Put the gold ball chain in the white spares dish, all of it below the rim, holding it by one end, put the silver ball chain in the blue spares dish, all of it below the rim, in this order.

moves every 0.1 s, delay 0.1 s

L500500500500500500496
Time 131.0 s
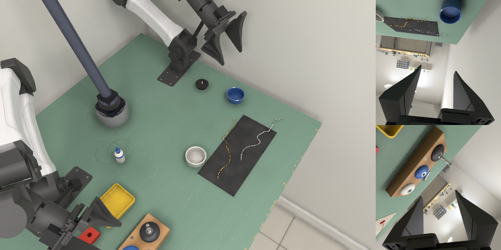C555 R460670295581548468558439555075 L532657420560547436573500568075

L503500495
L507501488500500500491
L512503473501504501500
L516507458503510503489
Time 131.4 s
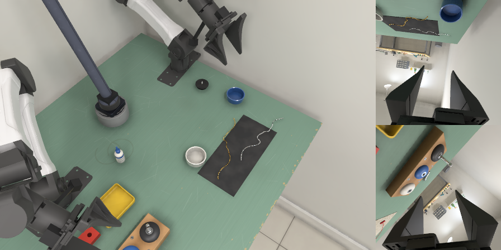C555 R460670295581548468558439555075 L533657418560547435573500568062

L514513443504516504500
L509516434505520503489
L501517428505522502500
L494520425505523502488
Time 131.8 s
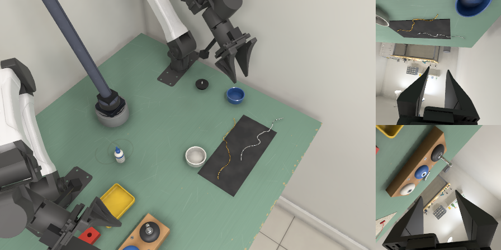C555 R460670295581548468558439555075 L537662400546554429584501554040

L487524425506523502500
L481526426506523502489
L478527428506523502500
L476528431506523502500
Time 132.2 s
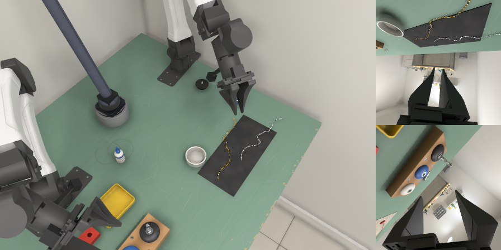C555 R460670295581548468558439555075 L533671375525560424595500531017

L475530436506524501500
L475532441507524501500
L477533450507524500500
L480532459507523500500
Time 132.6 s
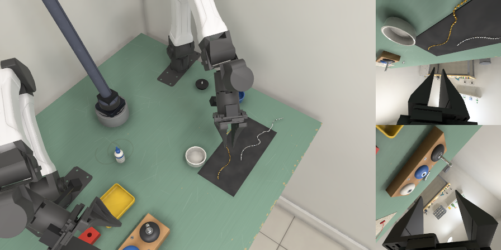C555 R460670295581548468558439555075 L526681355504566425600500506017

L484529472506518500500
L488524483504511500500
L492517492
L495509495
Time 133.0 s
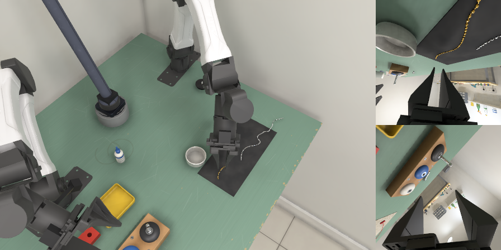C555 R460670295581548468558439555075 L521690346492571430599500488017

hold
hold
L498502496
L497508497499501502500
L496515499498500504500
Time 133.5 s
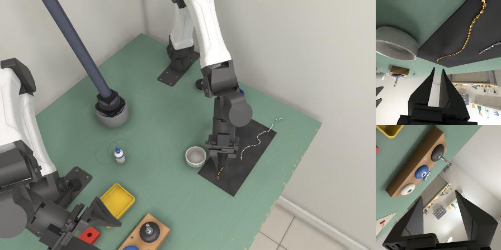C555 R460670295582548468557439555075 L521691346491571430599500488017

L495517500498500505500
L495517502499500504500
L497514502500500503500
L498512502
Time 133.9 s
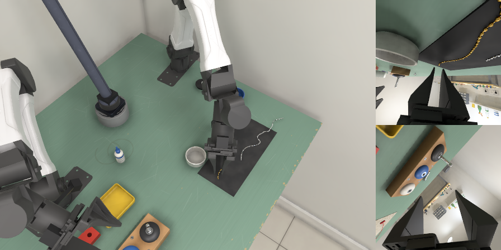C555 R460670295581548468558439555075 L520694345489569428599503488017

L499511502
L499511502
L499511502
L499510502
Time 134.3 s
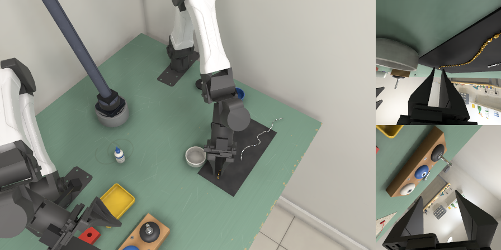C555 R460670295581548468558439555075 L520696345489569428599504488017

L499509502501500502489
hold
hold
hold
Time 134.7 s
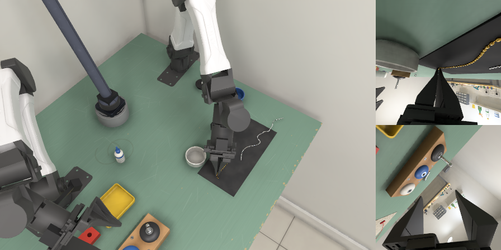C555 R460670295581548468558439555075 L519697345488568428599504487003

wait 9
L501495506
L501480509501499501500
L501466515
L501453516498498500500
L501441514495496499500
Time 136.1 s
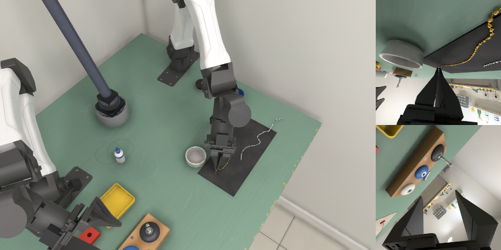C555 R460670295581548468557439555075 L519691351488571430599506489003

L500434513493494498500
L500431513494493498500
L501431515495492498500
L501431512495491498500
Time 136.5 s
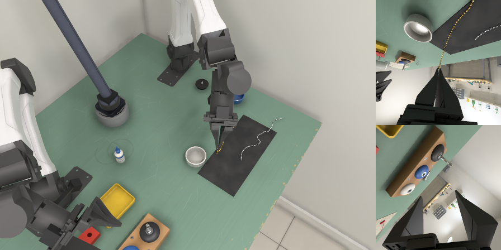C555 R460670295581548468558439555075 L519673354493567426600504494003

L500431509495491498500
L497433506495492498500
L492436503495492498500
L489441501495493498500
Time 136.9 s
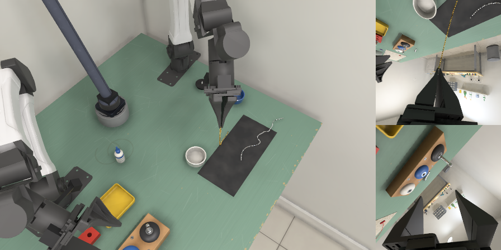C555 R460670295581548468558439555075 L518650357502563423600502504003

L486447499496493498500
L483454498496494498500
L481460497497495499500
L479468497497496499500
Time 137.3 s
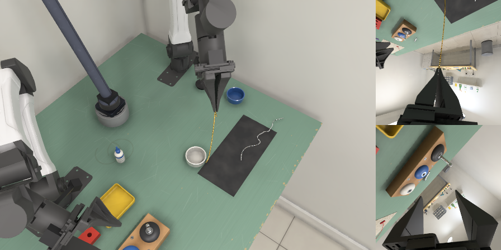C555 R460670295581548468558439555075 L514637356508561421599500511003

L479475497
L481484498
L484490501
L489495503
